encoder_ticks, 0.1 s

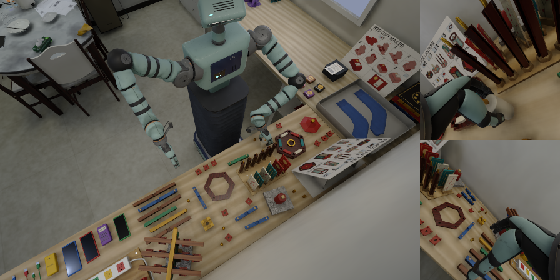R joints 7 137 -47 130 28 -3 95, 314 -460 1079, 0 0 -100, 100 0 0, 81, tips 13 -10 103, 18 89 104, 3 90 105. L joints 60 31 -94 101 54 -100 150, 412 83 841, 0 0 -100, -94 -33 0, 37, tips 13 -14 104, 18 -64 106, 4 -64 105. Torso joints 351. Base. Camera 765 -464 2052, -40 19 -90, 51 86 -4
2127,3607,1517,3522,2366,2015,3133,81,13,-10,103,18,89,104,3,90,105,2736,2399,973,3195,2661,907,3753,37,13,-14,104,18,-64,106,4,-64,105,351,0,0,2048

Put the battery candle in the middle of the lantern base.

2127,3607,1517,3522,2366,2015,3133,81,13,-10,103,18,89,104,3,90,105,2736,2399,973,3195,2661,908,3753,28,13,-18,104,18,-58,105,4,-59,105,351,0,0,2048
